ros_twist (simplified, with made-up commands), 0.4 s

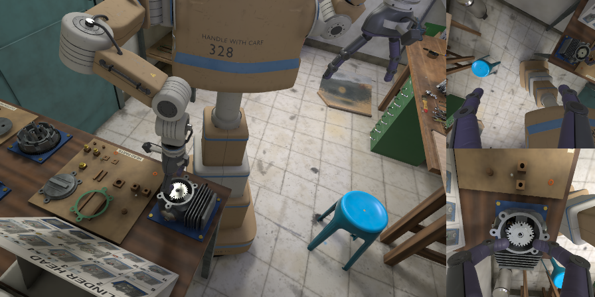R 382 -197 122, 0 -1 -100, -92 39 0, 36, tips 0 -26 131, 0 26 132. L 345 221 485, 0 0 -100, 0 -100 0, 126, tips 0 75 146, 0 -74 147. Base. Camera 841 -165 790, -66 14 -74, 9 99 10

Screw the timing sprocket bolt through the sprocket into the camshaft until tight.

right_twist: {linear: {x: -0.083, y: -0.182, z: -0.026}, angular: {x: 0.02, y: 0.00, z: 0.81}}
right_gripper: {position: 0.025}
right_thumb: {thumb_x: 0.000, thumb_y: 0.014, thumb_z: -0.003}
right_index: {index_x: 0.000, index_y: -0.008, index_z: -0.002}
left_twist: {linear: {x: 0.000, y: -0.002, z: 0.000}, angular: {x: 0.00, y: 0.00, z: 0.00}}
left_gripper: {position: 0.126}
left_thumb: {thumb_x: 0.000, thumb_y: 0.000, thumb_z: 0.000}
left_index: {index_x: 0.000, index_y: 0.000, index_z: 0.000}
cmd_vel: {linear: {x: 0.000, y: 0.000}, angular: {z: 0.000}}
